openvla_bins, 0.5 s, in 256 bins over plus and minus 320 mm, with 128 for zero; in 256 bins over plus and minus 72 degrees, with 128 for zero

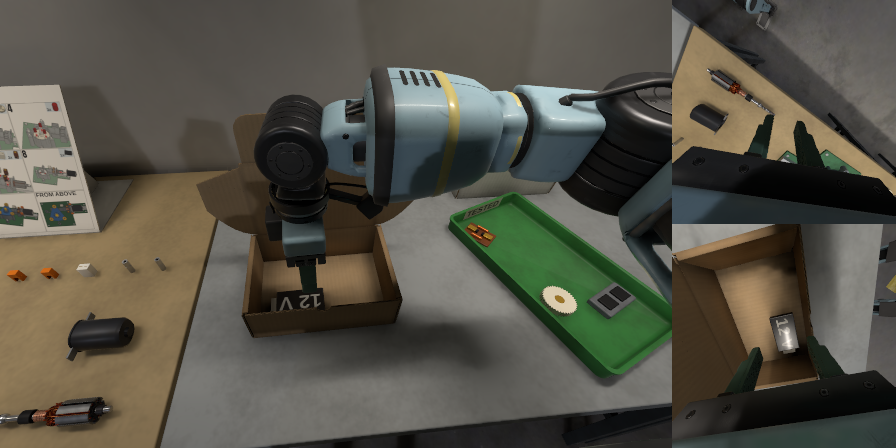R -42 61 451, 0 69 73, 13 72 -68, 62. L -484 205 258, -1 69 73, -87 35 -35, 30. Base. Head -5 46. Camera 498, 0 -69 -72

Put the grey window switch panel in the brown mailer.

183 127 128 128 121 121 144 128 128 128 128 128 128 68 128 128 128 128 128
